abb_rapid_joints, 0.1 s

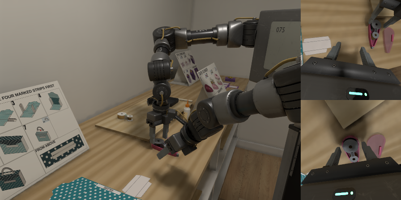R joints 84 33 -113 102 -65 -10 43, 482 -247 40, 1 0 -100, -91 -41 -1, 64. L joints 81 12 -116 97 -21 -20 95, 519 -72 77, 26 -60 -75, -92 -40 0, 60. Torso joints 786. Base. Camera 825 586 491, -32 -90 -30, -94 33 4
T_ROB_R: MoveAbsJ [84.2,33.1,-113.1,102.0,-64.8,-10.4,43.5], vmax, fine, tool0;
T_ROB_R: g_MoveTo 63.9;
T_ROB_L: MoveAbsJ [81.0,12.0,-116.1,96.7,-20.9,-20.4,95.4], vmax, fine, tool0;
T_ROB_L: g_MoveTo 59.7;
Set_torso [786.3];
Set_base [0.0,0.0,0.0];

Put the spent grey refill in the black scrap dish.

T_ROB_R: MoveAbsJ [83.4,33.0,-113.3,101.4,-64.1,-11.0,42.5], vmax, fine, tool0;
Set_base [0.1,0.0,0.0];
